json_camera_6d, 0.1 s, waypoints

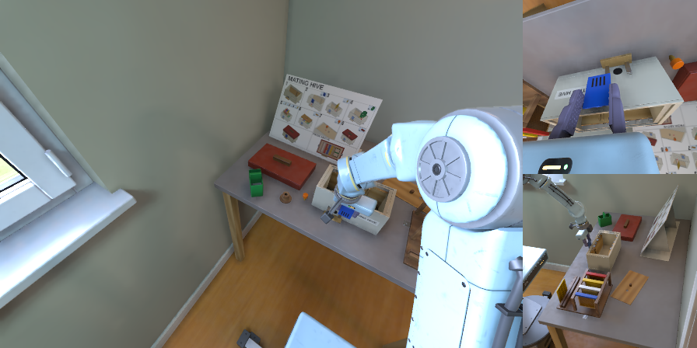R 245 103 669, 11 55 83, -84 -39 37, 39. Base. Camera 640, 0 -70 -72
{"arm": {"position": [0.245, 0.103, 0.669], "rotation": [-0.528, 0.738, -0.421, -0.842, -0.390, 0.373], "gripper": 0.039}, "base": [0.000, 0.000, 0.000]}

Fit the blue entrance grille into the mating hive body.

{"arm": {"position": [0.227, 0.085, 0.692], "rotation": [-0.526, 0.738, -0.424, -0.844, -0.389, 0.369], "gripper": 0.033}, "base": [0.000, 0.000, 0.000]}
